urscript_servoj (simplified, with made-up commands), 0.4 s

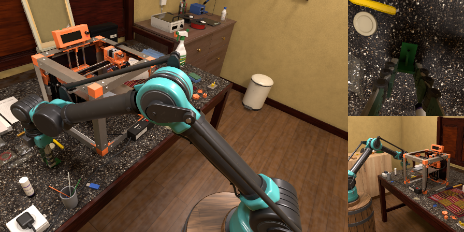R joints -64 53 119 0 90 106, 564 677 40, 0 0 -100, -67 -74 0, 29. Camera -50 359 778, 75 -19 -63, -15 -98 12
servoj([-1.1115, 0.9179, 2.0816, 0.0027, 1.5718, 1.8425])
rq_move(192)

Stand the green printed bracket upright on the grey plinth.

servoj([-1.1100, 0.8891, 2.0428, 0.0029, 1.5732, 1.8235])
rq_move(213)
